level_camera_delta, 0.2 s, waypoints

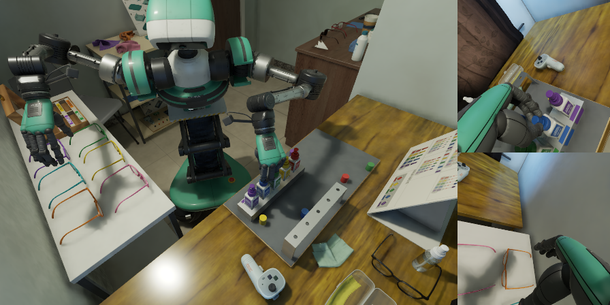R -495 429 482, 0 100 0, 21 0 -98, 96, tips 15 -12 123, 21 106 124, 4 106 125, -13 107 122, -28 104 102. L 79 562 461, 0 100 0, -22 0 98, 7, tips 15 -35 124, 24 -57 125, 6 -56 125, -10 -41 57, -22 -41 52. Base. Camera 706, -4 70 71, 100 5 0

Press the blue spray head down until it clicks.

R500500499500500500500t500500500 L501500499500500500493t501483494i498508497m499508496r499499499l500500500 B500500500
